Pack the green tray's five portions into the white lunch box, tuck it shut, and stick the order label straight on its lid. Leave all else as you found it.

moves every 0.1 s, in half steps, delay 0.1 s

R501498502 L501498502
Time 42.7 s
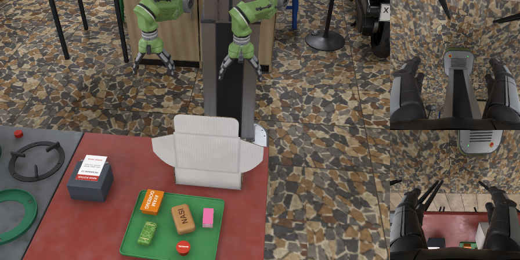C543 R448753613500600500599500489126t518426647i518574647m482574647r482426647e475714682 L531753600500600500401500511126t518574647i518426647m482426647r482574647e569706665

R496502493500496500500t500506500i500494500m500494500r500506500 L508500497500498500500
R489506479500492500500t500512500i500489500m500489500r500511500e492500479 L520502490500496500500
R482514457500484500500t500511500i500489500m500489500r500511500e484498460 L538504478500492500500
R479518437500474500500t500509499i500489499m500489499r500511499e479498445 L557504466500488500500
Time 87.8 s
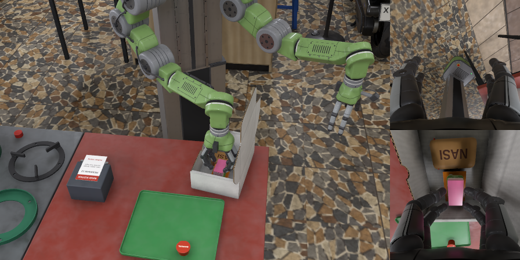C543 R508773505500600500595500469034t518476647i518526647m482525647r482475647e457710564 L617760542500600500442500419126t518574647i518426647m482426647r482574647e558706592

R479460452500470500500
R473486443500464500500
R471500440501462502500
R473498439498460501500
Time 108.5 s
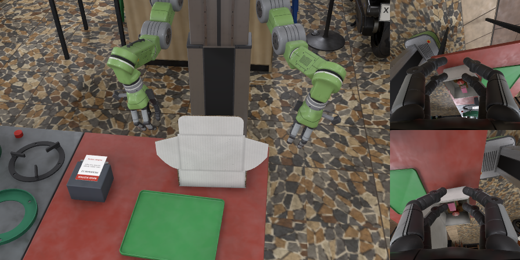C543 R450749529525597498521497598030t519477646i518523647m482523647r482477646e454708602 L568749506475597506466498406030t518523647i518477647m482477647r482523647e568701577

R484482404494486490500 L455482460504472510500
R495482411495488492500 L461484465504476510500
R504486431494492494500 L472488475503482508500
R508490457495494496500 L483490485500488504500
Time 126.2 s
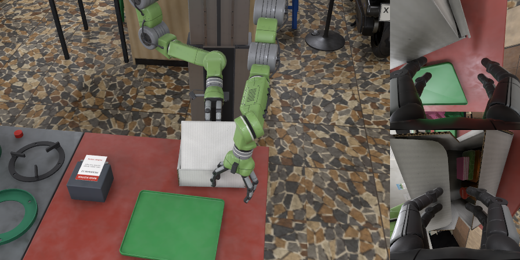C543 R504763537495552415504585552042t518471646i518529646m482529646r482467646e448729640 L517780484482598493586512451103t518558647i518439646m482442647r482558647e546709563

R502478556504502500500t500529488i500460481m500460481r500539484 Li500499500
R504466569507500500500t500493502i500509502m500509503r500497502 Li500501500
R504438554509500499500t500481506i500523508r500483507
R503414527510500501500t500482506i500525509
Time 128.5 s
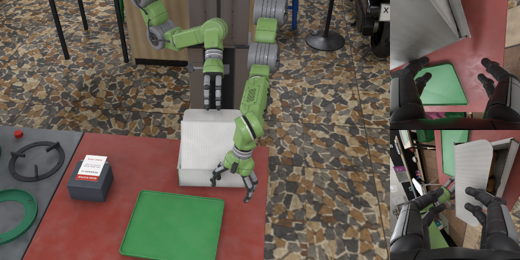C543 R503734534495564424505577564040t518472647i518528646m482528647r482472647e457725633 L517781484482598493586512451100t518558647i518442647m482442647r482558647e546709563

R499560503
R500578512496500500500
R501578509488500500500
R501568502486500500500
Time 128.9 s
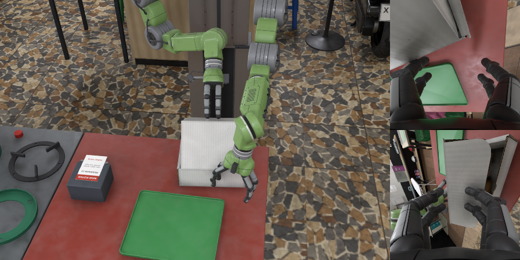C543 R503746534495564423504577563039t518472647i518527646m482527646r482472647e454726636 L517781484482598493586512451100t518558647i518442647m482442647r482558647e546709563

R500552496484500501500i500502501
R500542496482500502500m500501501
R499536503479500501500t500501500
R502532511481500500500 Li500499500
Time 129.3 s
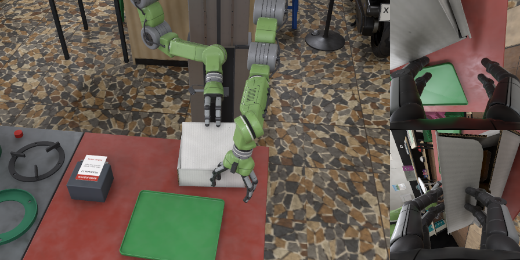C543 R503757534495554416504584554041t518471647i518528647m482528646r482471647e451728639 L517781484482598493586512451099t518558647i518443647m482442647r482558647e546709563

R501528513m500501500 Li500499500
R500522514500500500500i500499500r500501500
R500516514512500500500
R500510512523500499500t500502500
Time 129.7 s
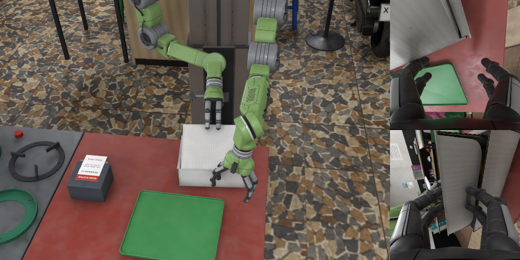C543 R503763536495548412504588548042t518471647i518529647m482529647r482471647e448729640 L517781484482598493586512451100t518558647i518442647m482442647r482558647e546709563

R501512513529500498500i500498499r500503499
R502516515529500498500t500503500m500499500
R501522516525500498500
R501528516521500499500t500503499r500503499
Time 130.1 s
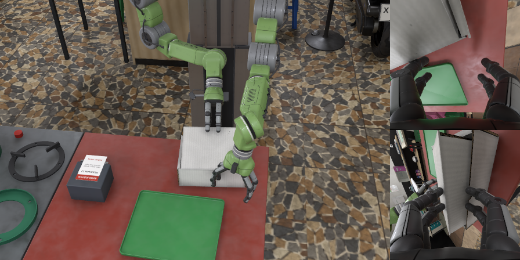C543 R504767539495563423505577563041t518471647i518528646m482529647r482471647e450728639 L517781484482598493586512451100t518558647i518442647m482442647r482558647e546709563

R501530513514500500500t500503499
R502530511510500501500
R501526509507500500500t500503499r500503500
R502522506
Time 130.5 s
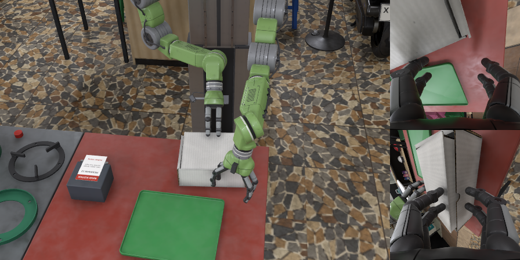C543 R504773541496572431505570572040t518472647i518527646m482528647r482472646e451728638 L517781484482598493586512451100t518558647i518442647m482442647r482558647e546709563

R500520504
R499516503
R499510503
hold
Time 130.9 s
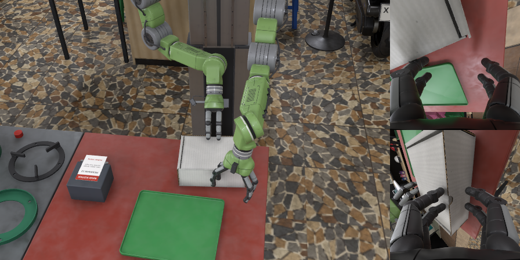C543 R504778542496573432505568573039t518473646i518527646m482528647r482472647e451729638 L517781484482598493586512451100t518558647i518442647m482442647r482558647e546709563

hold
Rt500501500
R499500503i500498500m500497500r500501500 L501496502t500497500i500502500m500502500r500498500
R500494504t500499500i500496500m500495500 L502482499t500491500i500508500m500507500r500492500
R500486507502500499500m500495500 L501464494t500488500i500512500m500511500r500488500
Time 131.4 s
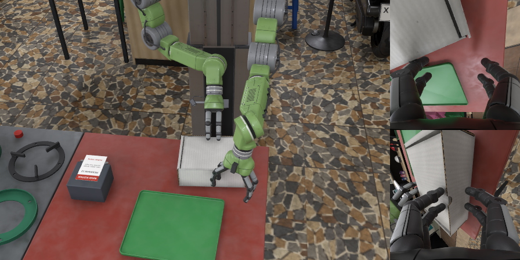C543 R504778542496573432505568573039t518472646i518527646m482527647r482472647e451729638 L517780484482598493586512451098t518557647i518443647m482443647r482557647e546709563

R500474512i500496500m500495500 L504438491500502500500i500512500m500511500r500488500
R501462513i500496500m500496500r500499500 L508422490500504500500t500494500i500512500m500511500r500488500
R502450515t500506499i500493498m500492498r500509498 L515424502499516498500t500497500i500512500m500511500r500488500
R497448514498500501500t500518495i500477491m500476490r500527491 L522442517499526498500t500496500i500512500m500511500r500488500
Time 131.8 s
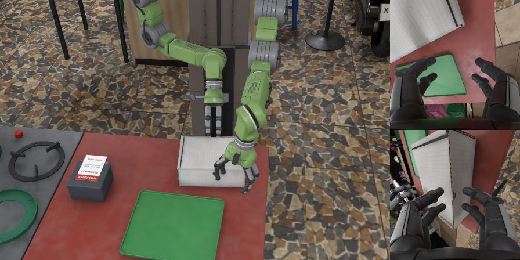C543 R504772544496573432505568573034t518472646i518522646m482521647r482472647e450728639 L518767482482598493585512448073t518545647i518457647m482455647r482543647e546707562

R488452500491498501500t500503500i500499500m500499500r500504500 L526466526498532497500t500494500i500512500m500512500r500488500
R479462485482498502500t500502502i500504503r500499502 L528484532498536497500t500492500i500512500m500512500r500488500
R474476474477498501500i500511505m500512505 L527492535498538497500t500489500i500512500m500512500r500488500
R471488469477498501500 L526494533498536497500t500488500i500512500m500513500r500488500
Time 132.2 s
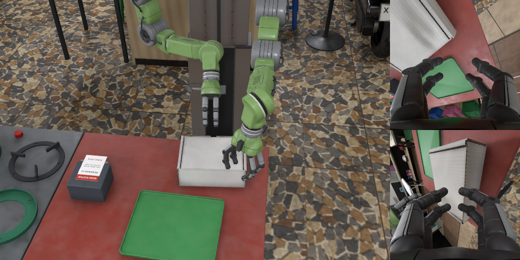C543 R501762543497567426504574567022t518479646i518517646m482516645r482481646e448726641 L524760487482598495570509429051t518538647i518471647m482469647r482529647e549708565

R468494466477496501500 L526494533500536496500t500488500i500512500m500513500r500488500
R470494464477496501500 L526494533499536498500t500488500i500506500m500511500r500495500
R470494464477498501500m500501500 L527494535499536498500t500488500i500506500m500506500r500494500
R470494464477498501500 L527494535498536497500t500496500i500503499m500503499r500497499
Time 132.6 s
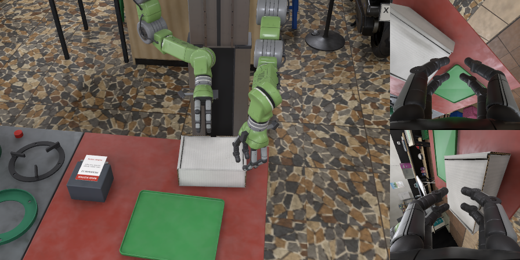C543 R494761535498555416502584555024t518480647i518520647m482519647r482480647e446727646 L529759494483598498549507413025t518523647i518482647m482483647r482518647e551710570

R471494466477498501500 L526494533498536497500t500493498i500515495m500514495r500484495
R473496470477496501500 L524494534498536497500t500498500i500502500m500501500r500498500
R477496475481498500500 L523494533498534497500t500495498i500505498m500506498r500495498
R480496480486498500500 L521494529499530498500t500486495i500515493m500515493r500485493
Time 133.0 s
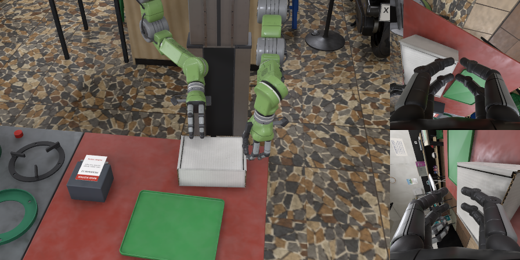C543 R488759527500541409501591541024t518480647i518520647m482520647r482480647e448727649 L535758501485599500525503403010t518516646i518490645m482490645r482509645e554712575

R486496485488498500500 L517496523501522497500t500500501i500497501m500498501r500503501
R492498491 L511496514501514497500t500496499i500505498m500505498r500495498
R495500496496500500500 L505498508500508500500t500505503i500489504m500492503r500508503
hold
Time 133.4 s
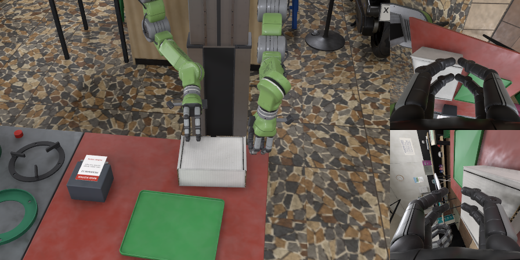C543 R486759524501535406500594535024t518480647i518520647m482520647r482480647e450728650 L538757505486599501510503401002t518511645i518494644m482493644r482507644e555712579

hold
hold
hold
hold
R501498502 B500494498
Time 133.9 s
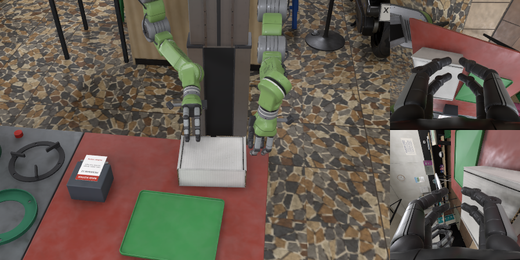C543 R486759524501534406500594534024t518480647i518520647m482520647r482480647e450728651 L538757505486599501510503400013t518514647i518486646m482486647r482514646e555712579

B501484494
B502473491
B503463487
B503453484
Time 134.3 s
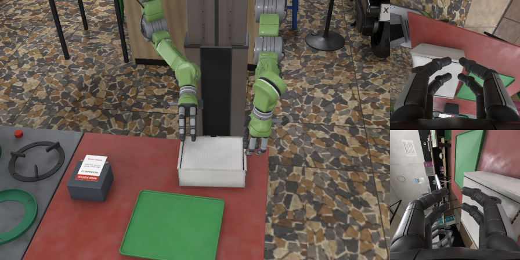C543 R480758524499534406500594534024t518480647i518520647m482520647r482480647e444728651 L532758505485599502508503400013t518514647i518486646m482486647r482514646e548712578

B503447481
B503442480
B503441479
B503441479
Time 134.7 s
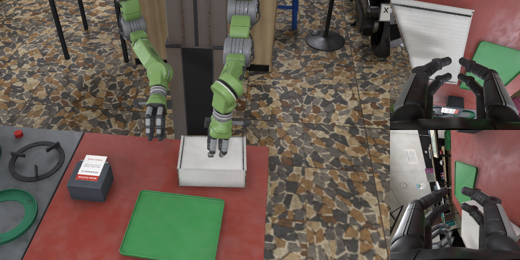C543 R445759527494534406503594534024t518480647i518520647m482520647r482480647e416728657 L496757504486599503502503400013t518514647i518486646m482486647r482514646e515712577

B503444480
B503449482
B503456484
L506500501500500500500 B503464487
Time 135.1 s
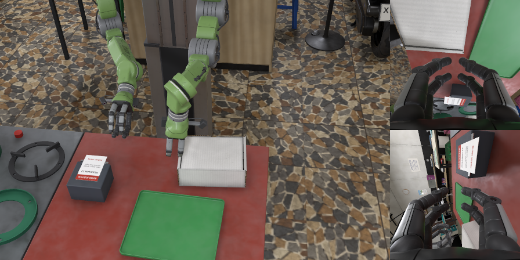C543 R418759531489534407505594534024t518480647i518520647m482520647r482480647e399728662 L468757506486599503497503400013t518514647i518486646m482486647r482514646e495712578

B502474491
B501485495
hold
hold
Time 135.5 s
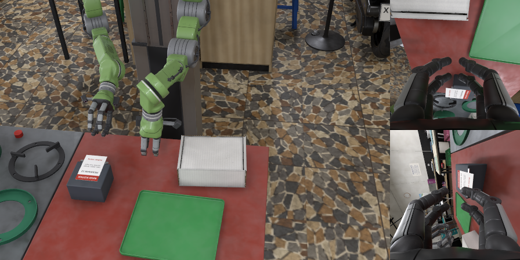C543 R403759534486534407506594534024t518480647i518520647m482520647r482480647e388728665 L452757508487599504494503400013t518514647i518486646m482486647r482514646e481712578

hold
hold
hold
hold
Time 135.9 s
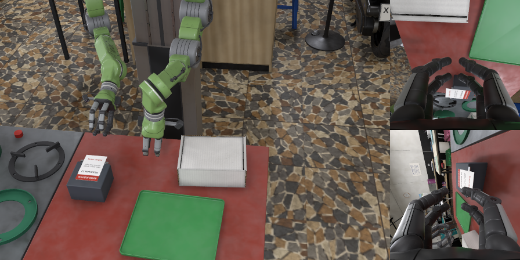C543 R404759534486534407505594534024t518480647i518520647m482520647r482480647e388728665 L453758507486599504494503400013t518514647i518486646m482486647r482514646e481712578

R494518499496500500500
R497540495491500501500
R497562488487500501500
R496576486483500504500
